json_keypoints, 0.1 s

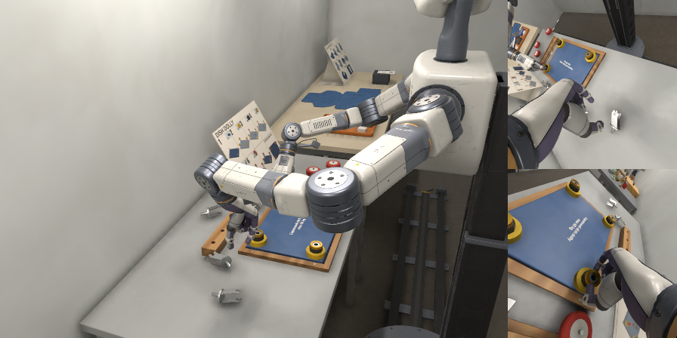R 534 -137 49, 0 0 -100, 1 100 0, 18, tips 17 25 106, 17 71 108, 6 45 63, -10 43 56, -22 42 51. L 492 380 184, 11 22 -97, 41 88 25, 28, tips 15 -17 124, 15 -76 125, 6 -44 74, -10 -40 66, -21 -39 59. Base. Camera 88 1218 847, 35 -83 -44, -93 -37 -4
{"right": {"points": [534.5, -136.5, 168.7, 534.2, -155.4, 48.7, 534.6, -117.6, 48.7], "thumb": [17.1, 25.2, 106.3], "index": [16.8, 71.5, 107.8], "middle": [6.1, 44.7, 63.2], "ring": [-10.4, 43.2, 55.5], "little": [-22.0, 42.1, 50.7]}, "left": {"points": [478.3, 353.0, 299.9, 501.5, 400.5, 189.5, 481.8, 358.6, 177.7], "thumb": [15.0, -17.1, 124.3], "index": [15.0, -76.3, 125.2], "middle": [6.0, -43.6, 74.0], "ring": [-9.8, -40.2, 66.1], "little": [-21.0, -38.9, 59.3]}, "base": [0.0, 0.0, 0.000]}

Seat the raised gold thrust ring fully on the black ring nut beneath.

{"right": {"points": [534.6, -137.2, 168.4, 534.2, -159.3, 48.4, 534.6, -115.1, 48.4], "thumb": [16.1, 20.3, 106.3], "index": [15.8, 76.4, 107.8], "middle": [6.1, 44.7, 63.1], "ring": [-10.2, 42.7, 55.7], "little": [-21.2, 41.3, 51.4]}, "left": {"points": [478.3, 352.7, 300.0, 501.4, 400.3, 189.6, 481.8, 358.4, 177.8], "thumb": [15.3, -16.9, 124.3], "index": [15.2, -75.7, 125.1], "middle": [5.7, -43.8, 74.0], "ring": [-9.8, -40.4, 65.7], "little": [-20.6, -38.9, 59.4]}}
